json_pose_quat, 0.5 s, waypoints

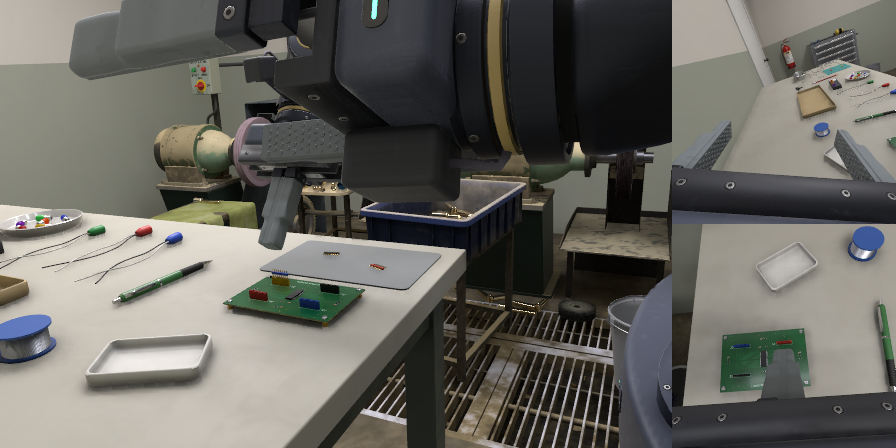R 489 203 64, -7 59 -80, 99 12 0, 0. L 305 431 215, 99 14 -7, 10 -90 -42, 110. Camera 107 612 228, 57 -78 -27, -81 -58 -6
{"right": {"position": [0.489, 0.203, 0.064], "rotation": [0.235, -0.630, -0.710, -0.208], "gripper": 0.000}, "left": {"position": [0.305, 0.431, 0.215], "rotation": [0.195, -0.724, 0.108, -0.653], "gripper": 0.110}}

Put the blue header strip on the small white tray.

{"right": {"position": [0.489, 0.204, 0.064], "gripper": 0.030}}
